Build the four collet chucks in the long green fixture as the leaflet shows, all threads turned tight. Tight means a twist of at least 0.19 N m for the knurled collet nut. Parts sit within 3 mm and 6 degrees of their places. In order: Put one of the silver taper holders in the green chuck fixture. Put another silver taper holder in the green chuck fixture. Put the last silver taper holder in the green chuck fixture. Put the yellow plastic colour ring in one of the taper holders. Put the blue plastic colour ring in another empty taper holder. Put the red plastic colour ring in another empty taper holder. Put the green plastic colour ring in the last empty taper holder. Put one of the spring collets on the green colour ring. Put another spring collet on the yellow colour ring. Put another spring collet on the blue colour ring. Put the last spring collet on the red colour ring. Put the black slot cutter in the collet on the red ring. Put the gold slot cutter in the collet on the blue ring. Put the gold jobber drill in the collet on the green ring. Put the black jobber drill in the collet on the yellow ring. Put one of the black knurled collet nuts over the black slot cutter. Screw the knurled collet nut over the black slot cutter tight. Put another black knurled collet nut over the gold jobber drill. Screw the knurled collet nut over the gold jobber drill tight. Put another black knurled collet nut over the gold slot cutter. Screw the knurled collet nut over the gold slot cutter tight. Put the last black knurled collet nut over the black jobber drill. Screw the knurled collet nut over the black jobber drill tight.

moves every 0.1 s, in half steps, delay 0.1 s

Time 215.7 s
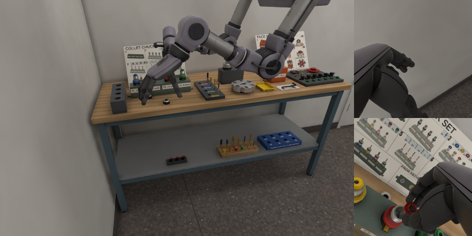C530 R479590575501600500481500598018t514529624i522562626m505563625r488543556l472540551e564555549 L485567405500600500598500517096t515512623i526395624m505394625r484394622l460398603e577552434

R499504503498500501500
R496504501
R496506501498500501500
R498508501
R500510500
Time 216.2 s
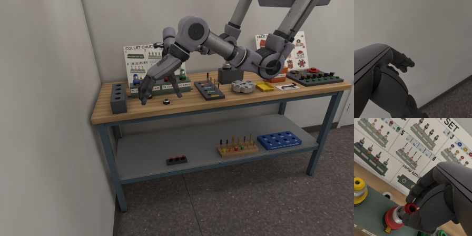C530 R478591575499600498481502598018t514529624i522562626m505563625r488543556l472540551e565555550 L485567405500600500598500517096t515512623i526395624m505394625r484394622l460398603e577552434

R500510500
R500510500
R500510500
R500512500
R500512500
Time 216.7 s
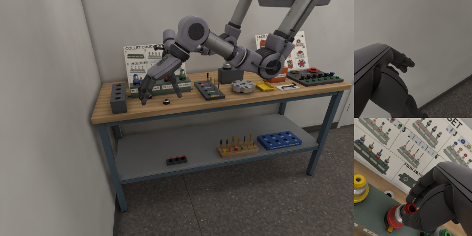C530 R478594575499600498481502598018t514529624i522562626m505563625r488543556l472540551e565555550 L485567405500600500598500517096t515512623i526395624m505394625r484394622l460398603e577552434

R500510500
R500506500t502510498
hold
hold
R500502500t501507498i500497499m500496499
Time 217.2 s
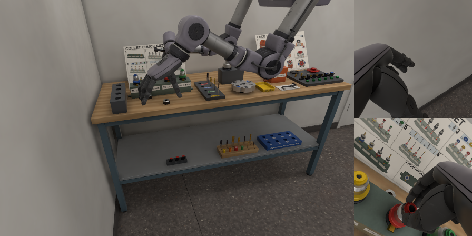C530 R478596575499600498481502598018t515529625i522562626m505562625r488543556l472540551e565556550 L485567405500600500598500517096t515512623i526395624m505394625r484394622l460398603e577552434

Rt500502500i500499500m500499500
Rt499500500i500501500m500501500
R499498498t499500500
R500486500t500500499i500501500m500502500
R500476500t500499500i500501500m500502500
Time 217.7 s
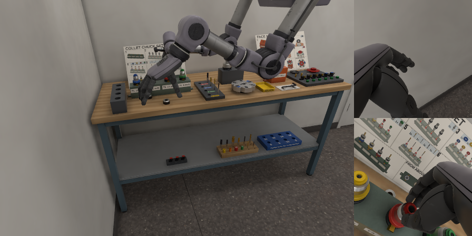C530 R478596575499600498481502598021t514527625i522563626m505564625r488543556l472540551e565556550 L485567405500600500598500517096t515512623i526395624m505394625r484394622l460398603e577552434

R500480500t500497500i500503500m500503500
Rt500494500i501508500m500506500r500499503l500499502
Rt501492500i501510500m500509500r500498506l500499504
Rt501493500i501510500m500509500r500497507l501498505
Rr500498506l500499505
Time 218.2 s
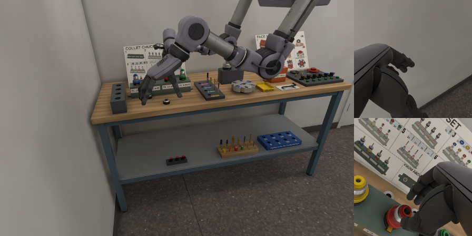C530 R478593575499600498481502598034t515522625i523570626m505570625r488542559l473539553e565555550 L485567405500600500598500517096t515512623i526395624m505394625r484394622l460398603e577552434

Rr500499504l500499504
R501500502t500504500i500497500m500499500r500500503l500500503
R515490507i500498500m500499500
R536478512t500508499i500497499m500497499r500500499
R565478521t500502500i500498500m500498500r500499500
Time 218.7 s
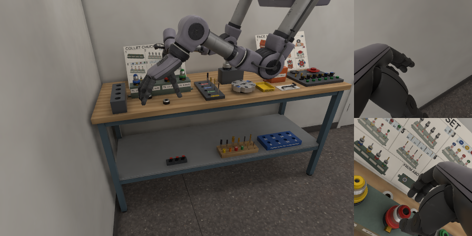C530 R479592576499600498481502598039t515521625i523574626m505575625r489540566l473538559e566556551 L484567405500600500598500517096t515512623i526395624m505394625r484394622l460398603e577552434

R587488530t500502500i500498500m500499500r500499500
R602496536t500498500m500498500r500500501
R612498539m500498500
R614498540
R614500540501500497500
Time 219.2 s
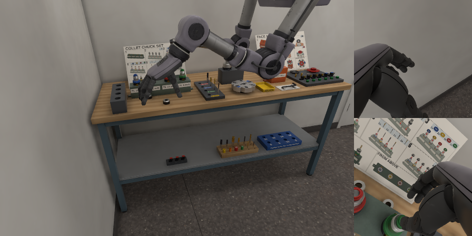C530 R504589584499600498481501598034t515523624i523572626m505572625r489540566l473538559e589559564 L485567405500600500599500517096t515512623i526395624m505394625r484394622l460398603e577552434

R614504540
R614510540
R607522538
R598536535
R573548525
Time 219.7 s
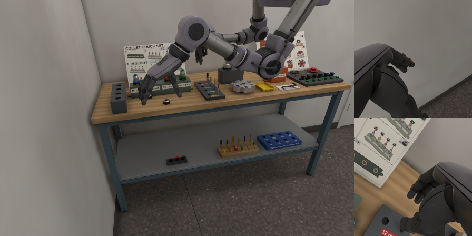C530 R535591595500600499480501598034t515522624i523572626m505571625r489540566l473538559e621546586 L485567406500600500599500517096t515512623i526395624m505394625r484394622l460398603e577552434

R545552514502500499500
R524550506
R511544502
R503526503
R500508500
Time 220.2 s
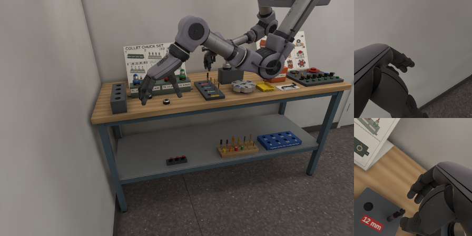C530 R547604598500600500480500598034t515522624i523572626m505571625r489540566l473538559e632540587 L485567405500600500598500517096t515512623i526395624m505394625r484394622l460398603e577552434

hold
hold
R497518499t500501500i500498500m500499500
R496536499t500504500i500495500m500496500
R496538499t500505500i499494500m500495500
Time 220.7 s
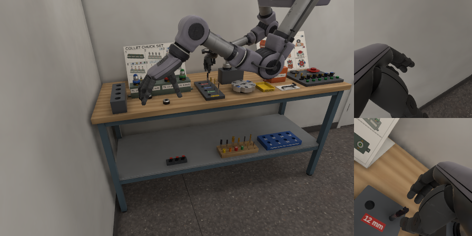C530 R547608599500600500480500598033t515523624i523570626m505571625r489540566l473538559e632541585 L485567406500600500598500517096t515512623i526395624m505394625r484394622l460398603e577552434

R498530501t500505500i499494500m500495500
R500526500t500504500i499494500m500495500
R499524498t500504500i499494500m500495500
R499524498t500504500i499494500m500495500
R500520500t500504500i499494500m500495500
